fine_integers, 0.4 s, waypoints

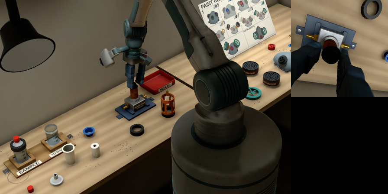R 582 -79 131, -1 17 -99, -3 98 17, 34. Base. Camera -734 884 1279, 63 -49 -60, -65 -76 -6
58195,-7942,13087,473,-31242,-2685,3394,0,0,0

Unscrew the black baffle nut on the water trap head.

59366,-8499,13096,-14453,-28728,-2587,3394,11,-40,-1
